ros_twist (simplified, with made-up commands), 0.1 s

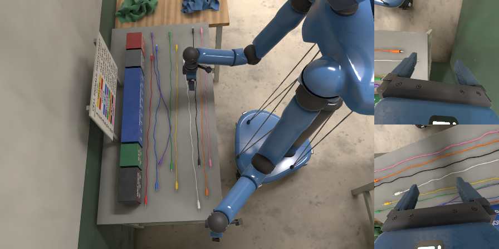R 531 -88 982, 0 0 -100, 0 100 0, 94. L 375 636 982, 0 0 -100, 0 100 0, 94. Base. Camera 409 718 2343, 9 -37 -92, -99 -8 -6

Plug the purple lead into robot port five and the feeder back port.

right_twist: {linear: {x: 0.000, y: 0.000, z: 0.000}, angular: {x: 0.00, y: 0.00, z: 0.00}}
right_gripper: {position: 0.094}
left_twist: {linear: {x: 0.000, y: 0.000, z: 0.000}, angular: {x: 0.00, y: 0.00, z: 0.00}}
left_gripper: {position: 0.094}
cmd_vel: {linear: {x: 0.128, y: -0.014}, angular: {z: 0.08}}
